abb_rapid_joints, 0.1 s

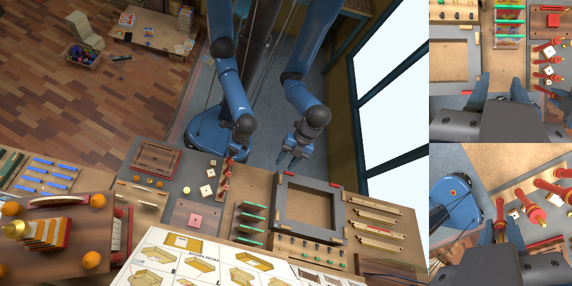R joints -40 36 50 0 -87 -46, 511 144 961, 0 0 -100, 100 -7 0, 23. L joints 18 10 112 8 -98 -16, 540 338 1092, 42 0 -91, 0 -100 0, 39. Torso joints 845. Base. Camera 960 129 1822, -46 -8 -89, -40 91 13
T_ROB_R: MoveAbsJ [-39.8,36.5,50.3,0.1,-86.7,-46.1], vmax, fine, tool0;
T_ROB_R: g_MoveTo 22.8;
T_ROB_L: MoveAbsJ [18.5,9.6,112.4,7.6,-98.2,-15.5], vmax, fine, tool0;
T_ROB_L: g_MoveTo 38.8;
Set_torso [845.0];
Set_base [0.0,0.0,0.0];

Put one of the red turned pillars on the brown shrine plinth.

T_ROB_R: MoveAbsJ [-39.4,35.5,54.1,0.1,-89.6,-47.3], vmax, fine, tool0;
T_ROB_R: g_MoveTo 0.0;
